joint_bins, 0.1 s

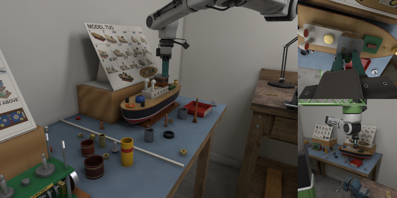R joints -115 94 106 100 -92 -74 -49, 517 412 195, 0 0 -100, 90 -43 0, 26. Torso joints 553. Base. Camera -341 766 376, 90 -29 -32, -30 -95 3

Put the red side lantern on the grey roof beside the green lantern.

128 129 127 128 127 127 128 71 128 128 128 128
